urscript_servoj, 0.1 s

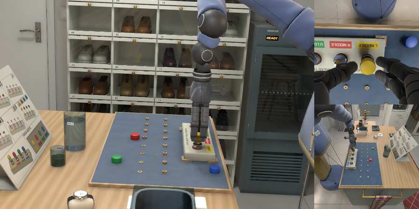R joints 125 23 -117 134 -59 15 106, 519 -45 97, 0 0 -100, -2 100 0, 36, tips 0 -30 177, 15 28 178, -15 29 178. Torso joints 637. Camera 563 1376 610, 6 -96 -29, -100 -8 4
servoj([2.1866, 0.4032, -2.0475, 2.3435, -1.0384, 0.2647, 1.8564])
rq_move(195)
set_thumb([0.000, -0.030, 0.177])
set_index([0.015, 0.028, 0.178])
set_middle([-0.015, 0.029, 0.178])
set_torso([0.637])

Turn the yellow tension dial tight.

servoj([2.1988, 0.3951, -2.0626, 2.3416, -1.0219, 0.2663, 1.4380])
set_thumb([0.000, -0.029, 0.177])
set_middle([-0.015, 0.028, 0.178])
